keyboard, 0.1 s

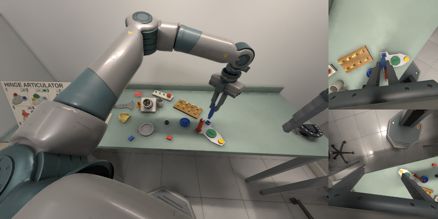R 418 265 148, 0 100 0, -90 0 43, 128. L 261 411 399, -1 100 0, 58 0 -81, 19. Base. Head 25 47. Camera 564, 0 73 68, 100 0 0

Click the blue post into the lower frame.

L> f1 x19
